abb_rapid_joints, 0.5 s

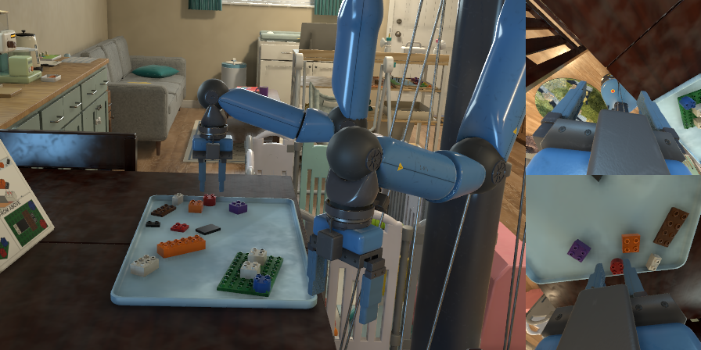R joints 42 -6 113 1 -107 -97, 314 -423 60, 1 1 -100, 82 -57 0, 35. L joints 0 17 91 0 -109 0, 536 218 100, 0 0 -100, 0 -100 0, 94. Torso joints 843. Base. Camera 1182 784 547, -62 -73 -29, -77 64 4
T_ROB_R: MoveAbsJ [42.0,-6.1,112.9,0.6,-106.8,-96.8], vmax, fine, tool0;
T_ROB_R: g_MoveTo 35.2;
T_ROB_L: MoveAbsJ [0.3,17.3,91.3,0.1,-108.7,-0.3], vmax, fine, tool0;
T_ROB_L: g_MoveTo 94.0;
Set_torso [843.0];
Set_base [0.0,0.0,0.0];

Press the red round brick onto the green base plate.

T_ROB_R: MoveAbsJ [44.8,-5.5,110.0,-0.1,-104.2,-100.5], vmax, fine, tool0;
Set_base [-0.1,-0.1,0.0];
